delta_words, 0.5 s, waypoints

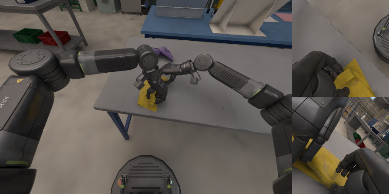R 92 433 413, -29 95 10, -90 -31 31, 24, tips 15 27 124, 21 67 125, 4 67 125, -12 68 122, -28 69 110. L 34 434 294, -29 95 10, -90 -31 31, 25, tips 15 -27 124, 21 -67 125, 4 -67 125, -13 -67 122, -27 -69 109. Base. Head 0 46. Camera 463, 0 82 58, 100 0 0

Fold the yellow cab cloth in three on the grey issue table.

R right 20 up 4 near 5 open 12t500494500i500505500m500506500r500505500l500505500 L right 21 up 4 near 6 open 11t500506500i500494500m500495500r500495500l500494500 B500500500
